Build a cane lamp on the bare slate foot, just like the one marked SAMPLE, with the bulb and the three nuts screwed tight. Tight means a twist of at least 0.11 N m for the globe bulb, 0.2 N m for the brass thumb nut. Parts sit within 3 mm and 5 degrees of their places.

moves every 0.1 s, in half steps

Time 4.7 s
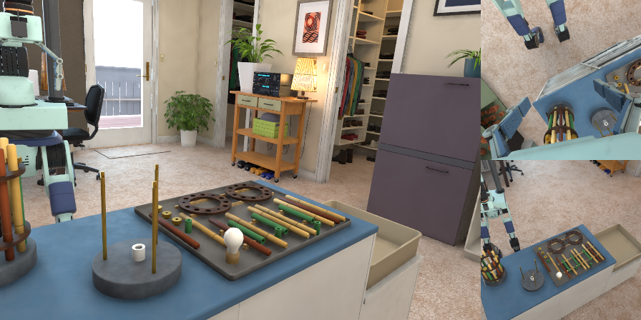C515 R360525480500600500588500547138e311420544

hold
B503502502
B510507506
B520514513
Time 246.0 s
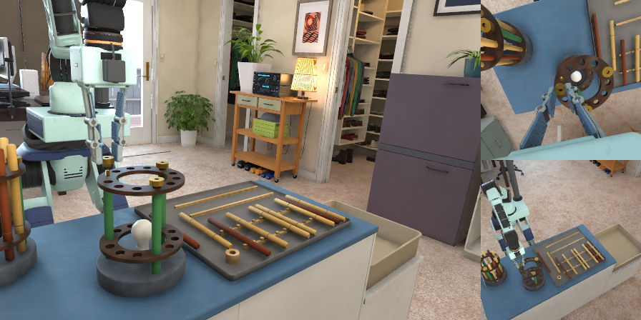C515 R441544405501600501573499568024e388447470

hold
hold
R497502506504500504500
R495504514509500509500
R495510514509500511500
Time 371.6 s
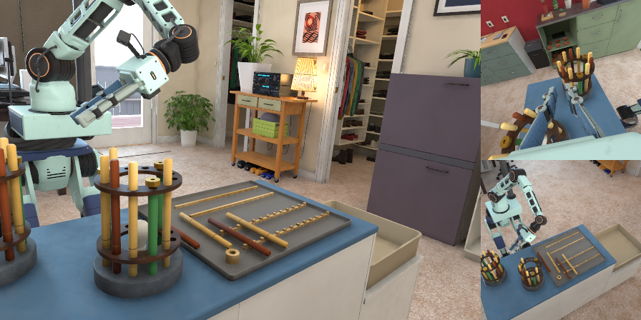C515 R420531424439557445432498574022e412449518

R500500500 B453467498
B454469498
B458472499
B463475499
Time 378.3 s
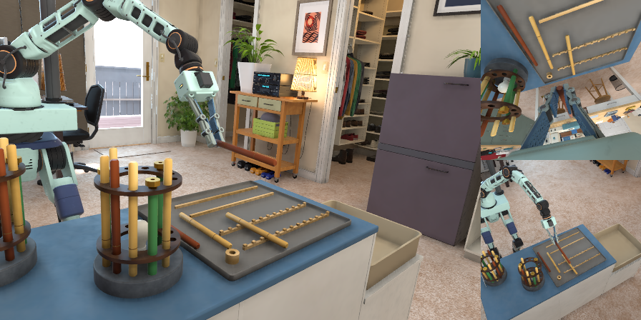C515 R486548468539583460575497566014e388459540

R489388469527526488500
R486408459535534483500
R486428457538538481500
R486446457538540481500
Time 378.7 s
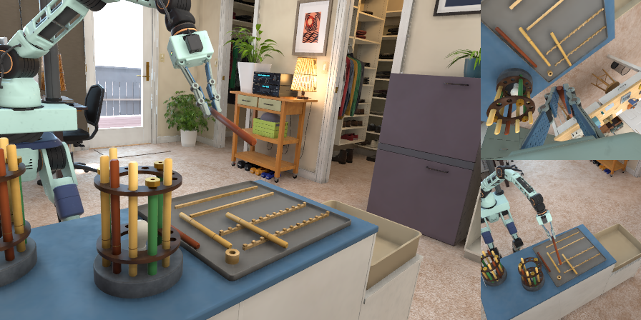C515 R483525459540587473588471538014e383453529

R484450455539540483500
R484452455541540482500
R486454455540540480500
R486454455538540481500
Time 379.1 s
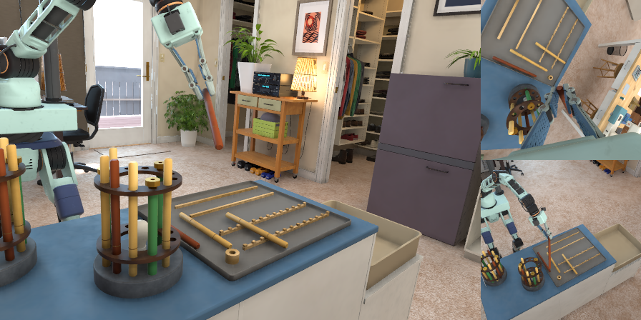C515 R480516451545588485589455503014e380455516

R484454455538540481500
R484452455538540481500
R486452455539540483500
R486452455539540483500
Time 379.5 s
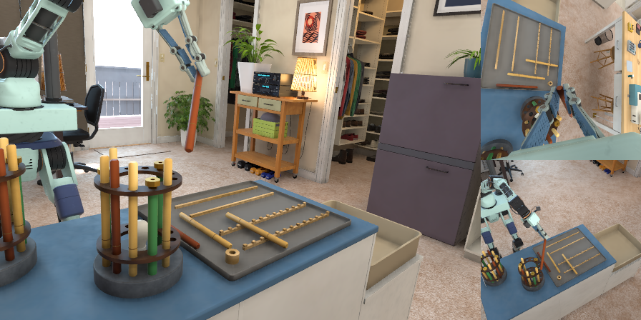C515 R476504439555584497575450456014e376458504

R486454455538540481500
R486452455538540481500
R486452455538540481500
R486454455538540481500
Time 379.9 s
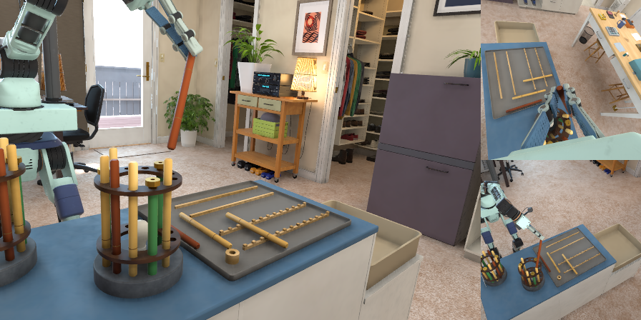C515 R473493429566575502549459423014e371463493

R486452455538540481500
R486452455538540481500
R486456453540540480500
R486472451540540480500
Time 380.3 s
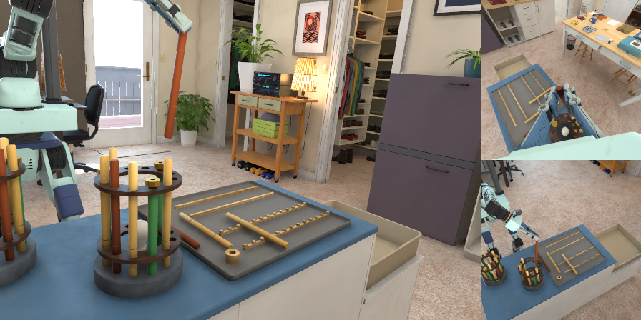C515 R469483419576564502518482403014e366466485

R488500453537538483500
R491546465529530485500
R492584477517520492500e499464530
R497582488508510497500
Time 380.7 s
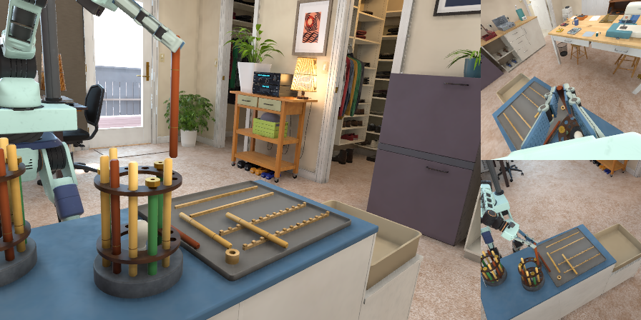C515 R467495412582557498497500400014e363459488

R500554498502504500500
R498526500
R498508502
hold
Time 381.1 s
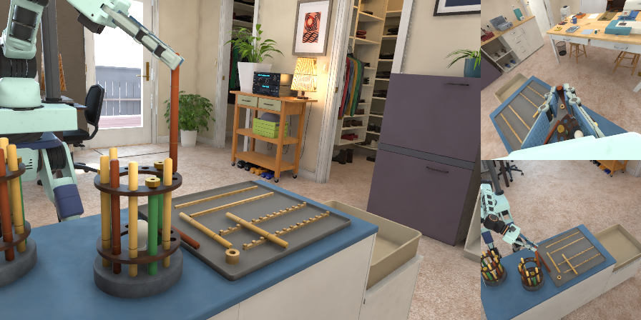C515 R467501412582557497497500400014e364459489

hold
hold
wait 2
R502504500
R502508500
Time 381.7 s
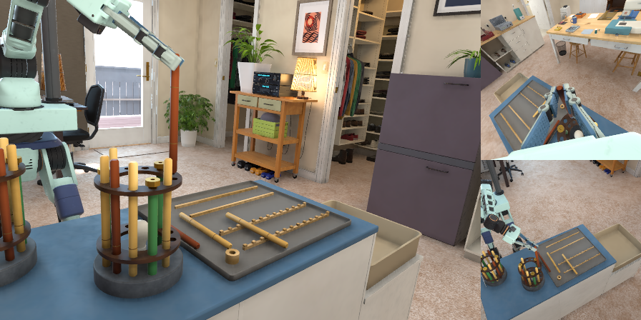C515 R468501412582557497497500400014e364459489

R502512500
R500512498
R500510498
R500510500
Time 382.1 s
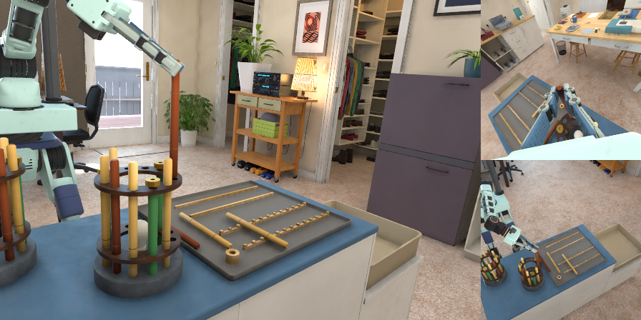C515 R468503412582557497497500400014e364459489

R500512500
R500512500
R500510500
hold
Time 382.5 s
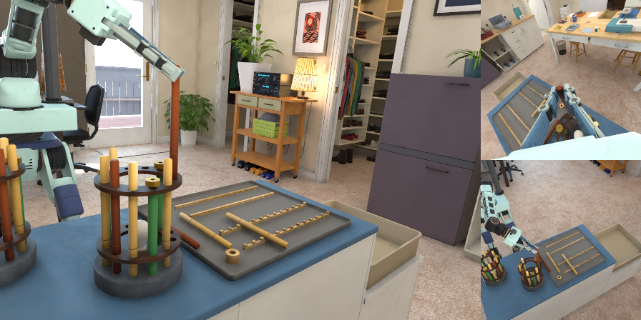C515 R468506412582557497497500400014e364459489

hold
hold
R500508500
R500524500
R500548500
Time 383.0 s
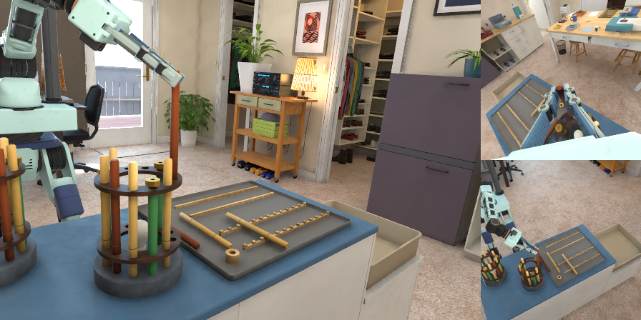C515 R468508412582557497497500400014e364460489

R500572500
R500588500
R500592500500500502500
R500584500498500502500
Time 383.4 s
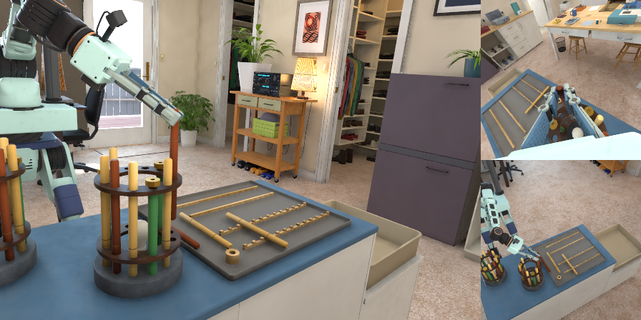C515 R468528413582558497497500400014e365463487

R500568502
R500548502
R500538500
R500536500
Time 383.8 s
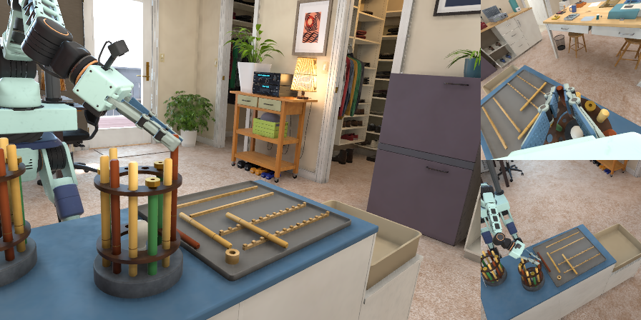C515 R468539413581558497497500400014e366467484

R500542500
R500544498
R500532498
R500516500
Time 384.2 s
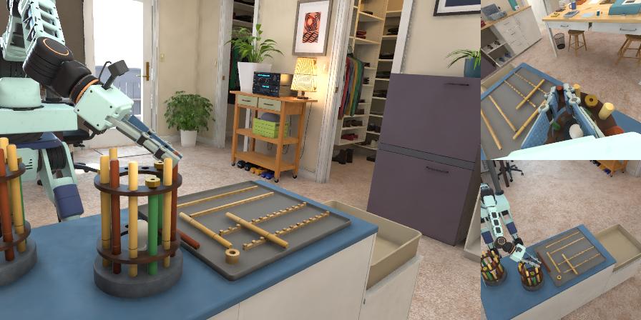C515 R468547413581558497497500400014e367471482

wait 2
R500500500
hold
R500500500500500500510
R500500500500500500507
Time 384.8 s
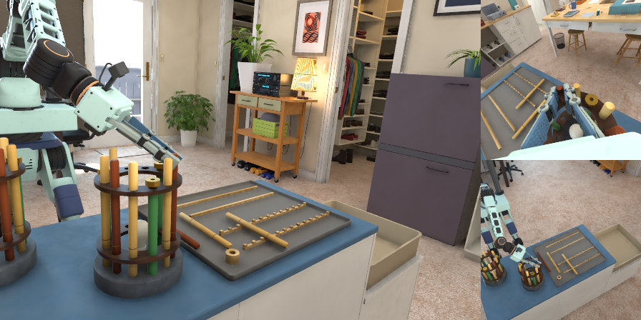C515 R468547413581558497497500400015e367471482

hold
hold
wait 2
R500480500
R498456502498498500503
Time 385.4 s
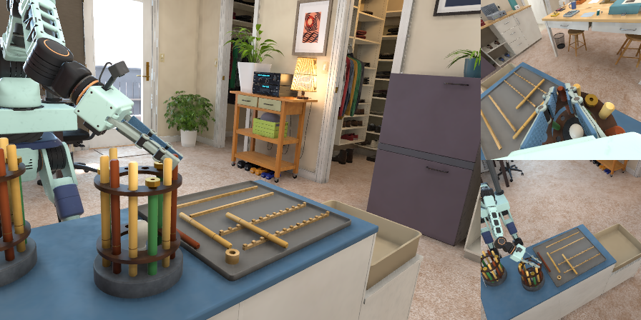C515 R468546413581558497496500400022e367470483

R497426510494494503500
R494416519488488505500
R489448535475474512500
R484502548465464517500
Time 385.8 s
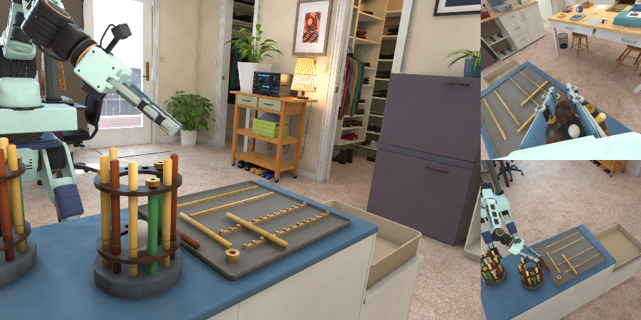C515 R466532417579561499507489401025e365462488

R484534554461460517500
R482546554462458519500
R482548554462458519500
R482550554460458520500
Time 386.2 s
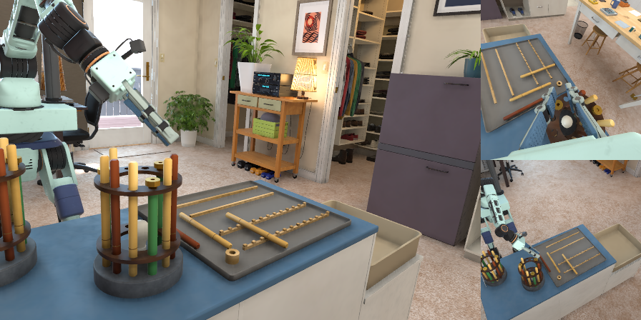C515 R462540429569572502540464416025e366457493

R483548556460460520500
R482548554462460519500
R482548552462460519500
R482548552462460519500e514482543
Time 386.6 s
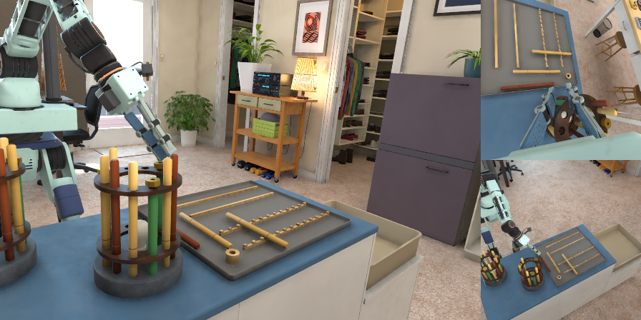C515 R458551441558581499568450446025e368452501

R482546554462460519500
R482548554462460519500
R482548552462460519500
R482546552462460519500
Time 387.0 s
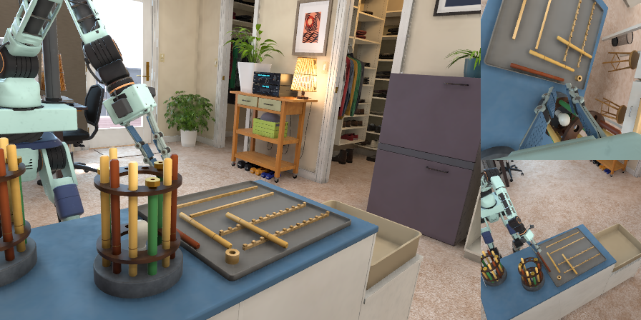C515 R454562452548587490586450486025e370448510

R482546554462460519500
R482546554460460520500
R482548554460460520500
R484548552462460519500
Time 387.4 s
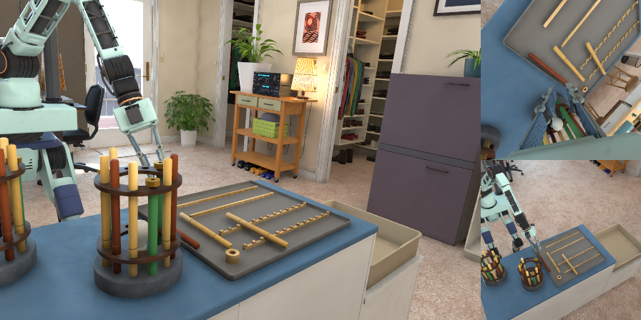C515 R450572464541588476590465527025e373447519

R482548554462460519500
R482548554462462519500
R484554550463462519500
R487560541467468515500
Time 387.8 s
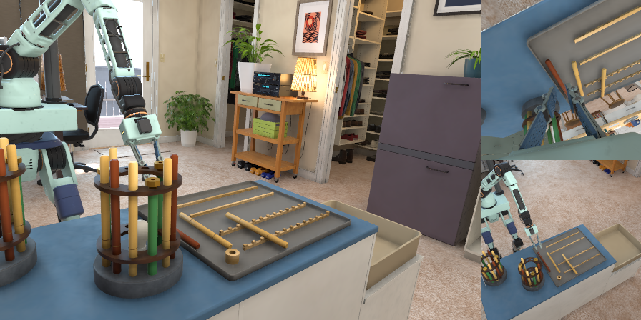C515 R447583476539585463579490561025e381451532

R492558527479480510500
R497546510
R498526502
hold
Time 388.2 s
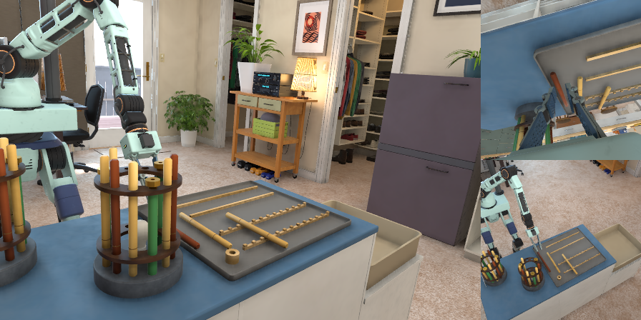C515 R445593479539582459573500568025e387457537

R500500500500500500500
hold
hold
hold
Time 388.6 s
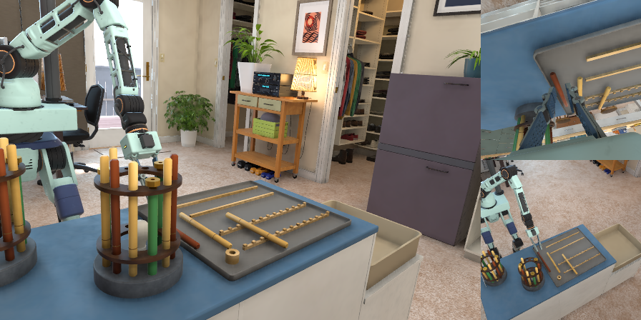C515 R445593479539582459573500568025e387457536

R494510495
R489522491
R489530491
R496526496
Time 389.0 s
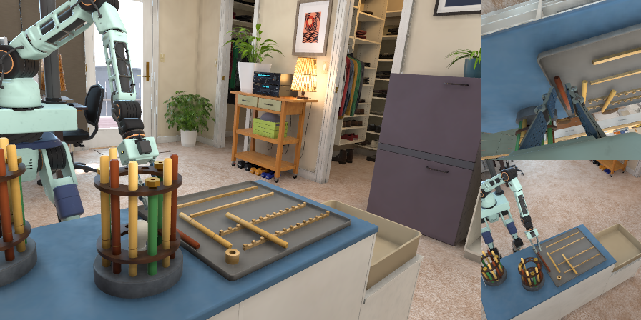C515 R444597478538582459573500568025e388460533

R498516498
hold
hold
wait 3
R500504500
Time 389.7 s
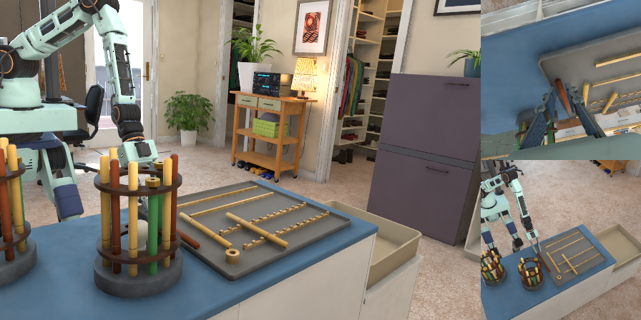C515 R443599477539582459573500568025e389461532

R500510500
R500512500
R500508500
R500500500
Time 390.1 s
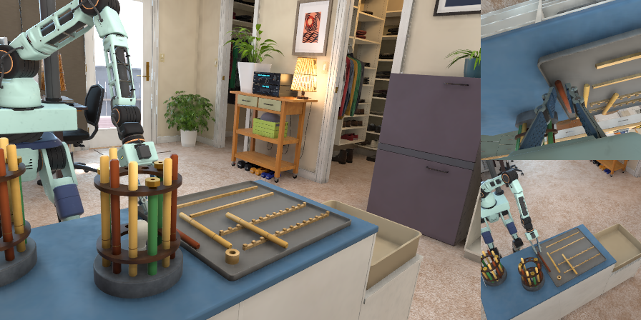C515 R443600477539582458573500568025e390462532

hold
hold
hold
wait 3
R504500502
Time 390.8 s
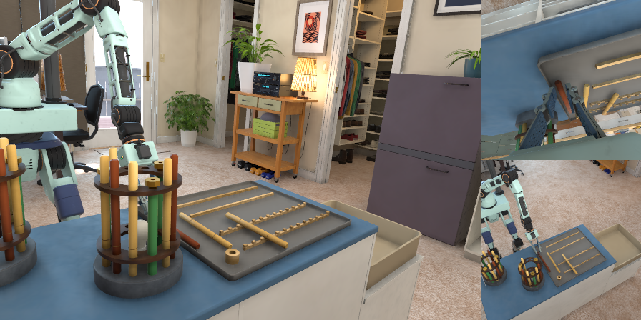C515 R444600478539582459573500568025e390462532

R506500503
R509500507
R509500509
R509500509
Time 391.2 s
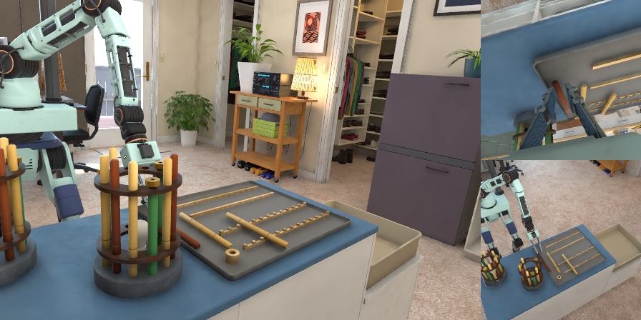C515 R445600479539582459573500568025e390463534

R509502509
R507502507
hold
R498504498
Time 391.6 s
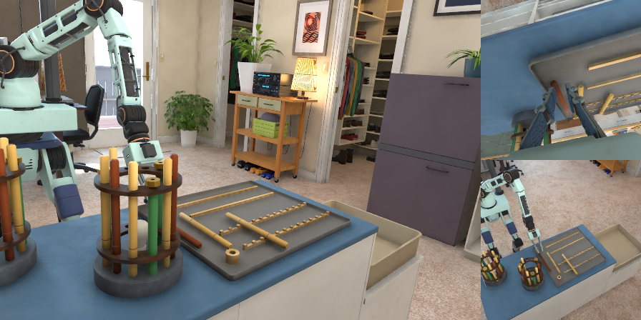C515 R447600480539582458573500568025e391463536

R494504495
R491504493
R494508495
R498510498
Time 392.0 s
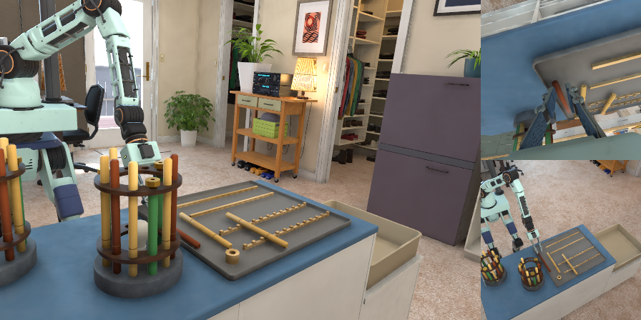C515 R445600479539582458573500568025e390463534

R500500500
hold
hold
hold
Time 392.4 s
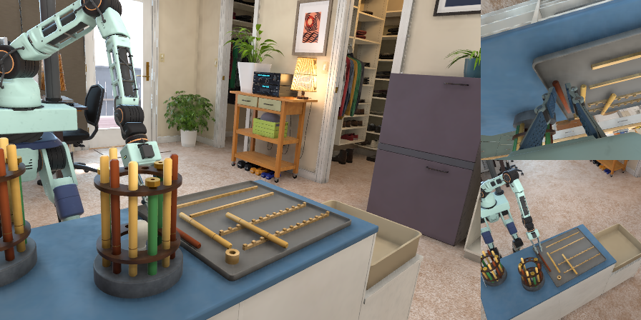C515 R445600479538582459573500568025e390463534

hold
hold
hold
hold
R500500500500500500504
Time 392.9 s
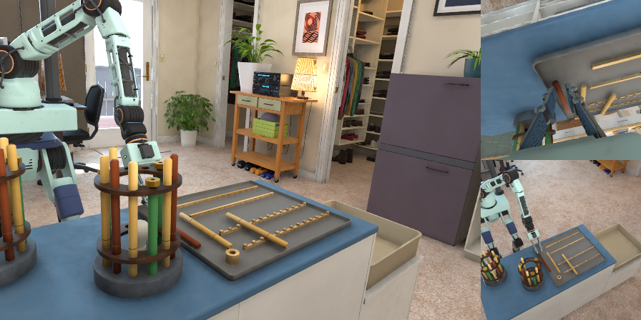C515 R445600479539582459573500568025e390463534

hold
R500498500
R498468500
R498432500
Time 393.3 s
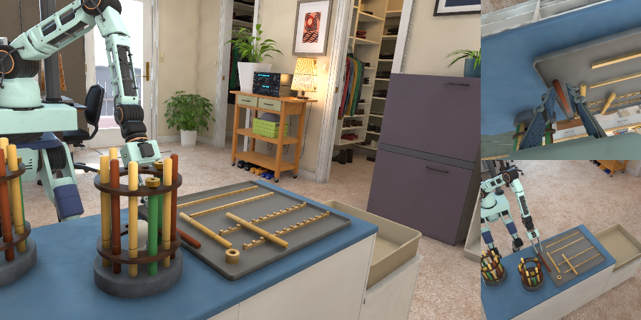C515 R445598479538582459573500568029e389461534

R500438500
R500476502
hold
R500502500
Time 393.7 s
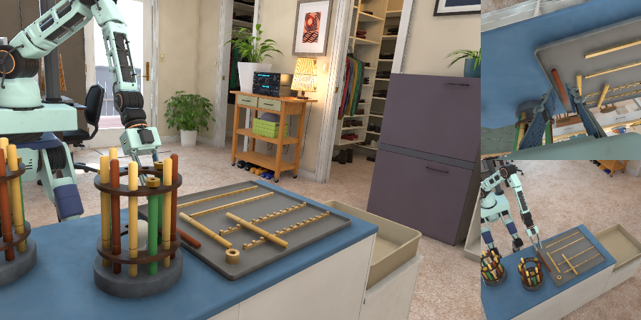C515 R445590479538583459573500568029e385455537

hold
hold
R500512498500500500495
R498522498
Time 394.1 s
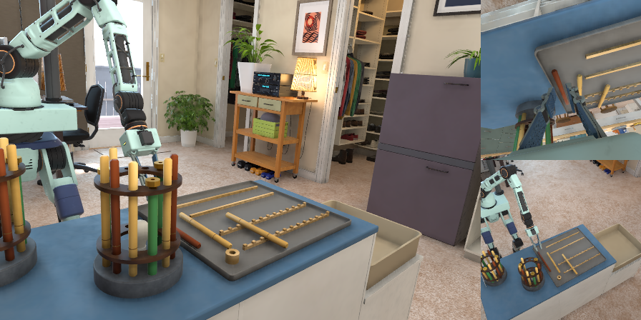C515 R445591479538583459573500568024e386456537

R496530496
R496530494
R496530496
R498524498
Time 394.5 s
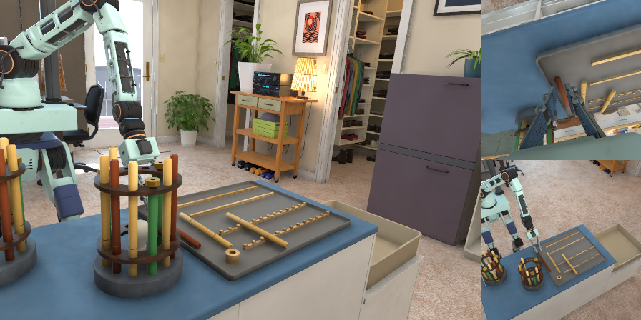C515 R444598478539582459573500568024e389460533

R498514498
R500504500
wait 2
R500502500
R500506500
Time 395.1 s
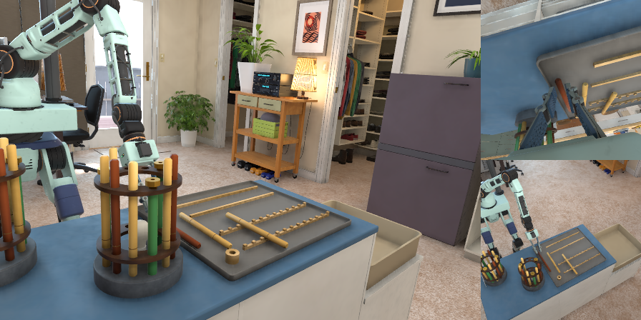C515 R444599478539582459573500568024e389461532

R502510500
R502512500
hold
R498502500
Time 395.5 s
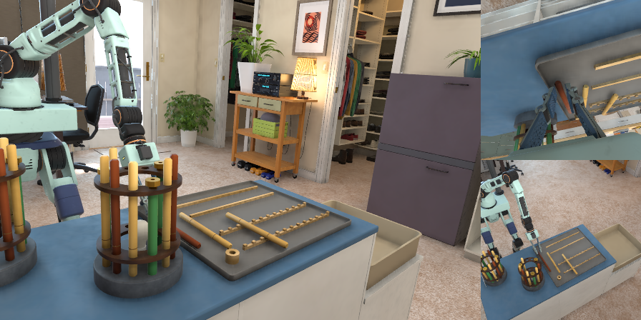C515 R444601478539582459573500568023e390463532

R498498500
hold
hold
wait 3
R502500502
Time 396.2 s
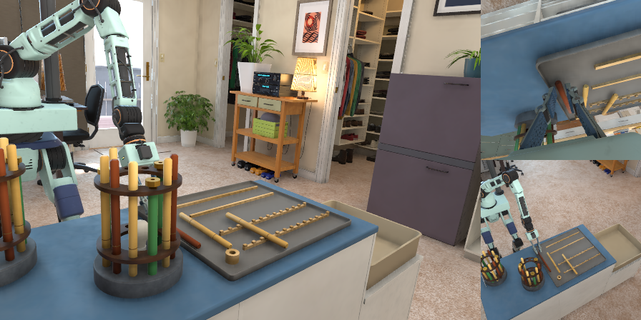C515 R444601478539583459573500568024e390463532

R504500504
R509500507
R509500509
R509500509
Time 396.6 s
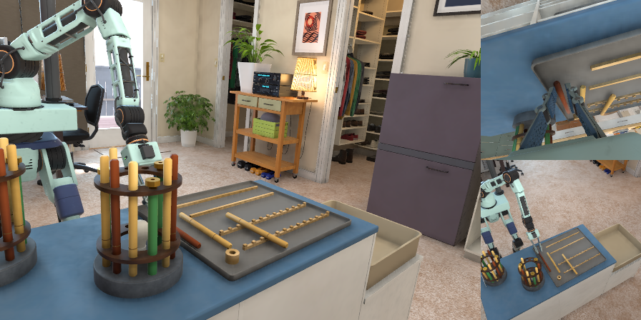C515 R446601479538582459573500568024e391463534

R506500505
hold
R498500498
R494502495
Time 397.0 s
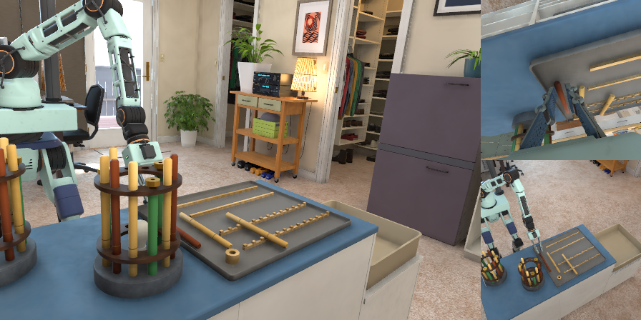C515 R446601480538582459573500568024e391463535

R491502491
R496504494
R498508498
R500512500
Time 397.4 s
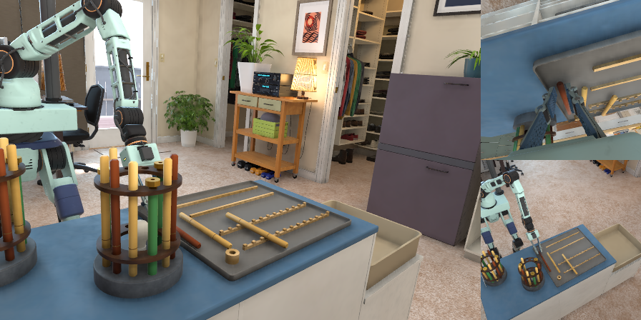C515 R445602479538583459573500568024e391464533

R500512500
R500510500
hold
hold
hold
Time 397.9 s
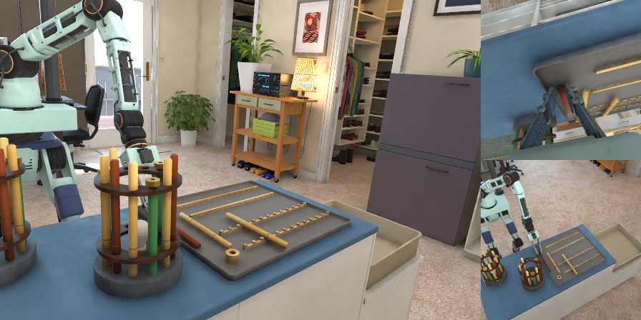C515 R445604479539582459573500568024e392465532

R500502500500500500476
hold
hold
hold
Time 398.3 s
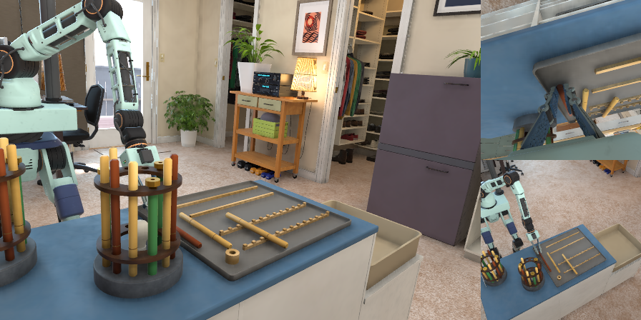C515 R445604479539582459573500568015e392465532

hold
R500500500
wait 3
R500478500
R500454498498498502500
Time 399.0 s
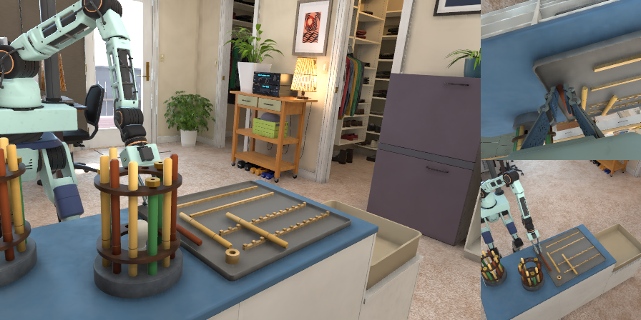C515 R445600479539582459573500568014e391464533

R499422488497490512500
R500400478494480523500
R501390468493470535500
R501394460490464543500
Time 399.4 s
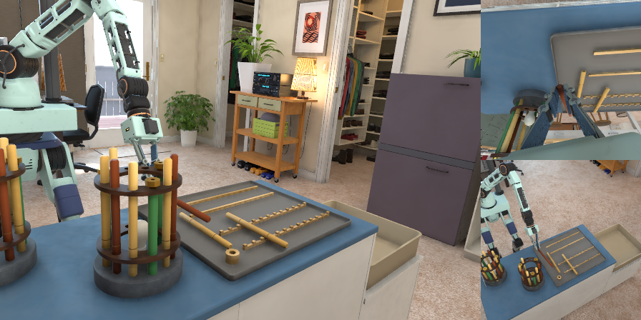C515 R445582475531587461561513578014e384453540

R500392454488460545500
R498392454488460545500
R498394454488460547500
R500394452488460547500
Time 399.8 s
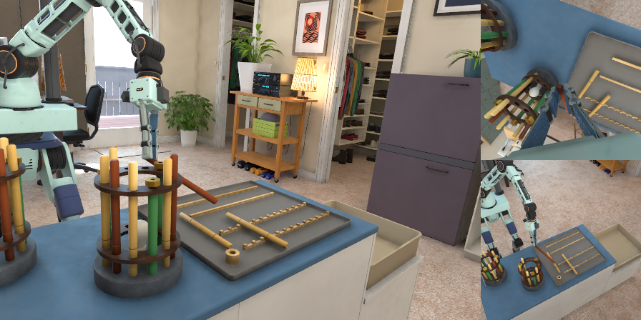C515 R445556464510591460521538590014e380448542

R498396452488460545500
R498396454488458545500
R500396454488460547500
R502396456490460547500
